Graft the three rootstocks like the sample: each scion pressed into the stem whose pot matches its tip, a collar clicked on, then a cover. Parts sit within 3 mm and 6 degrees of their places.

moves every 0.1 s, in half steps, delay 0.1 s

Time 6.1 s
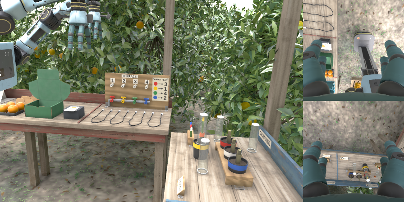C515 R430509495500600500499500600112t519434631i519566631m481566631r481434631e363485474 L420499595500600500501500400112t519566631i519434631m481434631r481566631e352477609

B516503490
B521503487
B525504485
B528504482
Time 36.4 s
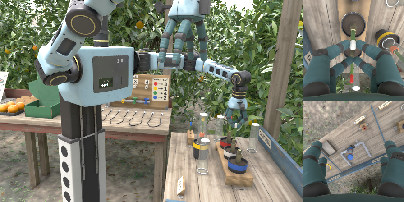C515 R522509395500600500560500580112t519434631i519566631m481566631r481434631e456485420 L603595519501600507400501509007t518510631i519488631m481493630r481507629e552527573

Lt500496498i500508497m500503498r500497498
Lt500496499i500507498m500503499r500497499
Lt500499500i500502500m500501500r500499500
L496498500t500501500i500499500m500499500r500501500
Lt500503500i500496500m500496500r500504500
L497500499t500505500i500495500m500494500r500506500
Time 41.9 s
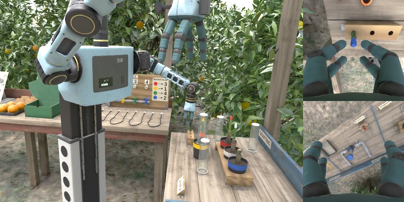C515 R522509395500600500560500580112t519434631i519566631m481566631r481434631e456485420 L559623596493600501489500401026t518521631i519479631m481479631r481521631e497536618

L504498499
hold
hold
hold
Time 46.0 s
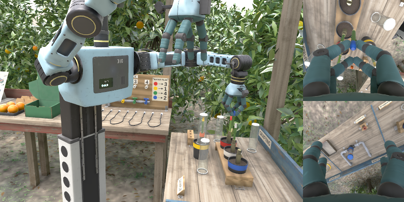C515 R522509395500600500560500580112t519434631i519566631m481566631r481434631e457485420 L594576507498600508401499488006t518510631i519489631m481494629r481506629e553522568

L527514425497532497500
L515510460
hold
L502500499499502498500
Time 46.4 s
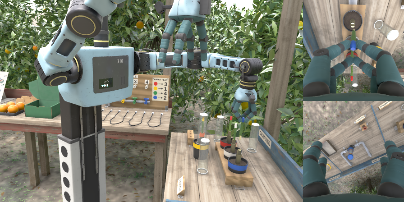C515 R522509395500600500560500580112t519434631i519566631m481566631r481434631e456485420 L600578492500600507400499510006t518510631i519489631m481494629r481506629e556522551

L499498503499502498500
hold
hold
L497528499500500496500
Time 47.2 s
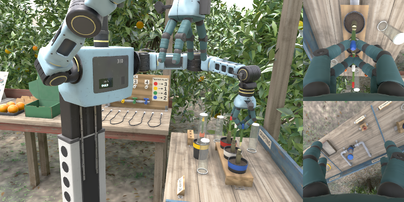C515 R522509395500600500560500580112t519434631i519566631m481566631r481434631e457485420 L600587491503600507401502511006t518510631i519489631m481494629r481506629e556525551

L496536501
L496530501
L496524501
L497516499
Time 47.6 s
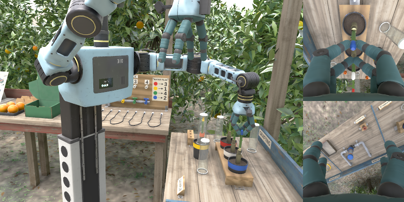C515 R522509395500600500560500580112t519434631i519566631m481566631r481434631e457485420 L600593492503600507401502512006t518510631i519489631m481494629r481506629e556528551

hold
L496504501
L496500501
Lt500493497i500513494m500506497r500495497
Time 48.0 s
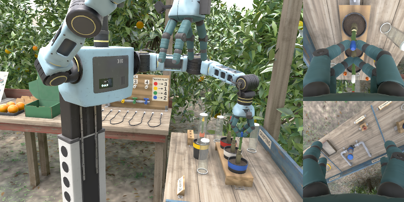C515 R522509395500600500560500580112t519434631i519566631m481566631r481434631e457485420 L600595491503600507401502512005t518510631i519488631m481494629r481506629e556528551

Lt500496499i500508497m500501500r500499500
Lt500497499i500507497m500500499r500501500
Lm500501500
Lt500498500i500504499m500501500r500499500
L498498501t500499500i500501500m500501500r500499500
Lt500502500i500498500m500498500r500501500
L498500501t500504500i500496500m500496500r500504500
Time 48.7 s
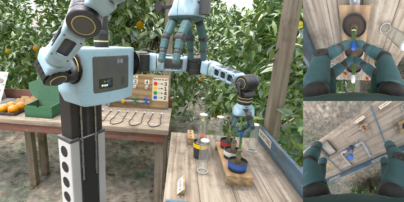C515 R522509395500600500560500580112t519434631i519566631m481566631r481434631e457485420 L600595491503600507401502512007t518511631i519488631m481493629r481508629e556528551

L498504501t500511499i500489499m500489500r500511500
L496508501t500514499i500487500m500485501r500515501
L495522498496500501500t500510499i500490500m500486501r500513501
L495542491489500504500t500505500m500490501r500509501
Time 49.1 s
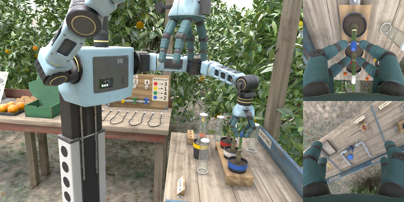C515 R522509395500600500560500580112t519434631i519566631m481566631r481434631e457485420 L601595492503600507401502512025t518521631i519480631m481485630r481515630e556529551

L496560489487500505500m500495501r500505501
L496572491489500504500r500503501
L496570495
L497558499m500499500
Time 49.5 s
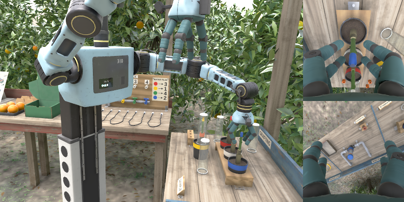C515 R522509395500600500560500580112t519434631i519566631m481566631r481434631e457485420 L600604490500600501401500512035t518526631i519474631m481476631r481524631e556533550

L498542501
L496532501
L496522500
L496520501
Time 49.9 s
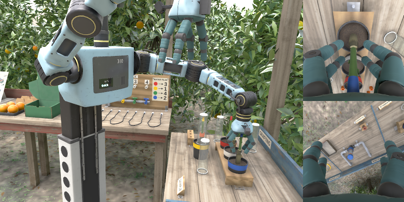C515 R522509395500600500560500580112t519434631i519566631m481566631r481434631e457485420 L600613489500600500401500512035t518526631i519474631m481475631r481525631e555537549

L499522503
hold
hold
hold
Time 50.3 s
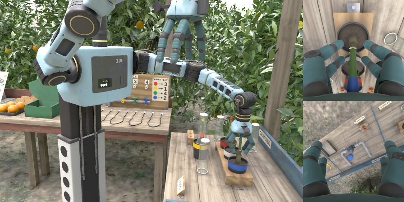C515 R521509395500600500560500580112t519434631i519566631m481566631r481434631e457486420 L600613489501600499401501512035t518526631i519474631m481475631r481525631e555537548

hold
L497486503
L497450503
L499408503
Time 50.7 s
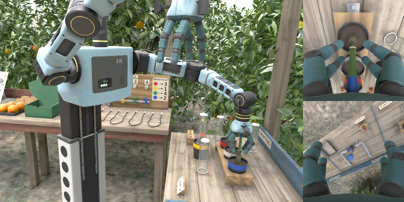C515 R522509395500600500560500580112t519434631i519566631m481566631r481434631e457486421 L600612489500600499401500512035t518526631i519474631m481475631r481525631e555537549

L496374501
L493364503e504442511
L493370503
L496390500
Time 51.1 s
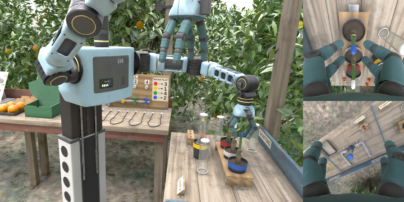C515 R523509395500600500560500580112t519434631i519566631m481566631r481434631e456485420 L600596490500600500401500512035t518526631i519474631m481475631r481525631e556530553

L499416498
L500448500
hold
hold
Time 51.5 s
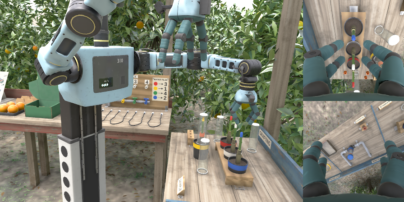C515 R522509395500600500560500580112t519434631i519566631m481566631r481434631e456485420 L600579490500600500401500512035t518526631i519474631m481475631r481525631e556523553

hold
hold
hold
hold
hold
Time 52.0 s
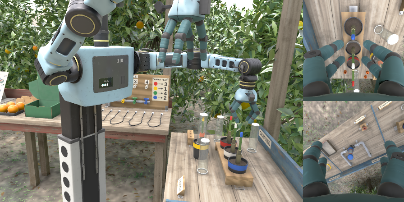C515 R522509395500600500560500580112t519434631i519566631m481566631r481434631e456485420 L600579490500600500401500512035t518526631i519474631m481475631r481525631e556523553

hold
hold
B503503500
B510512501
B519524502
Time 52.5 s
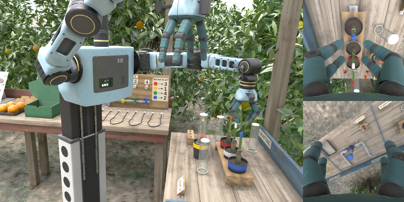C515 R523509395500600500560500580112t519434631i519566631m481566631r481434631e457485420 L600578490500600500401500512035t518526631i519474631m481475631r481525631e556523553

B528535503
B534542504
L508506505 B535544504
L499500503 B531539504
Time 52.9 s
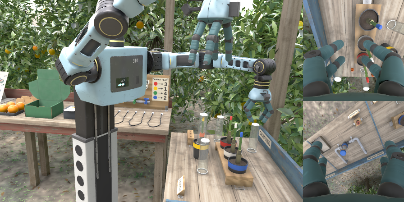C515 R544509401500600500560500580112t519434631i519566631m481566631r481434631e475485425 L620579496500600500401500511035t518526631i519474631m481475631r481525631e572523557

B524530503
B515518502
hold
hold
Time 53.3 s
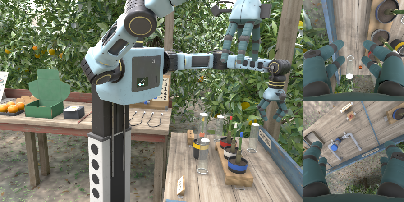C515 R559509405499600500559501581112t519434631i519566631m481566631r481434631e490484428 L635580501500600500400500510035t518526631i519474631m481475631r481525631e589523564

hold
hold
hold
hold
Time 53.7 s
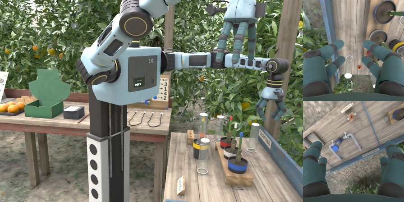C515 R557509405500600500559500581112t519434631i519566631m481566631r481434631e491485429 L633579501500600500400500510035t518526631i519474631m481475631r481525631e588523563

hold
hold
hold
hold
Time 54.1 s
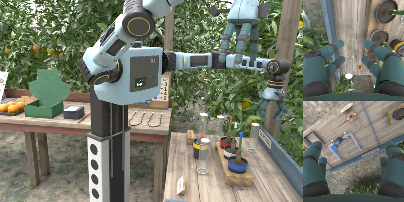C515 R558509405500600500559500581112t519434631i519566631m481566631r481434631e491485429 L634579501500600500400500510035t518526631i519474631m481475631r481525631e588523563

hold
hold
L482498531500488500500t500510500i500490500m500490500r500511500
L462498562498476501500t500521500i500479500m500479500r500521500
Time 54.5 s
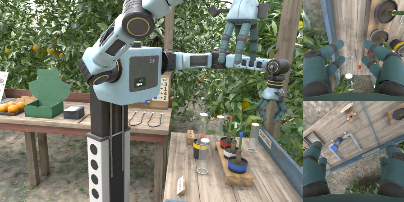C515 R558509405500600500559500581112t519434631i519566631m481566631r481434631e491485429 L634579501500600500400500510035t518526631i519474631m481474631r481525631e588523563

L443498597497462499500r500520500
L432500618497456499500
L428504629498450501500
L426508631498448501500
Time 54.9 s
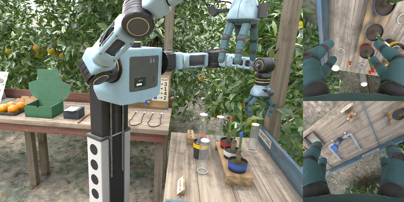C515 R558509405500600500559500581112t519434631i519566631m481566631r481434631e491485429 L625579517502600499401501488075t518546631i519455631m481455631r481544631e585524580

L426512630499448503500
L426516630499448503500
L424520630499448503500
L424522630498448501500
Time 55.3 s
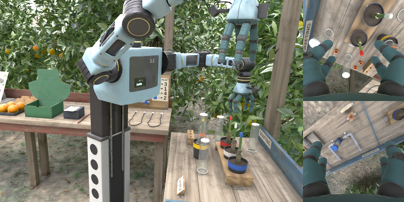C515 R558509405500600500559500581112t519434631i519566631m481566631r481434631e491485429 L613582539502600497409501459077t518546631i519454631m481454631r481546631e573526603

L426528630498448501500e376518591
L428532629500448500500e371518578
L428540624500448500500e366518565
L427548622500448500500
